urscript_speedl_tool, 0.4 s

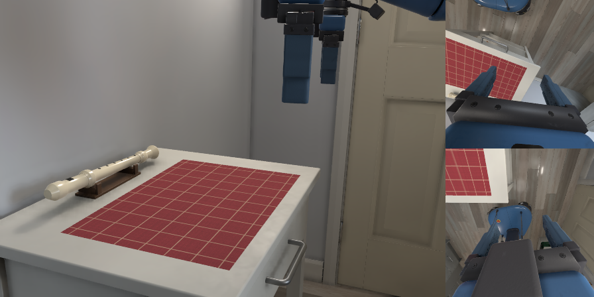R 226 113 977, -1 100 0, 19 0 98, 94. L 91 76 548, 0 100 0, -19 0 -98, 94. Base. Camera 307, 0 27 96, 100 -1 0

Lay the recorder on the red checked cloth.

speedl(in_tool([0.001, 0.000, 0.001, 0.00, 0.00, 0.00]), a=5) # right
rq_move(0) # right
speedl(in_tool([0.000, 0.000, 0.000, 0.00, 0.00, 0.00]), a=5) # left
rq_move(0) # left
set_base([0.127, -0.024, -0.334])
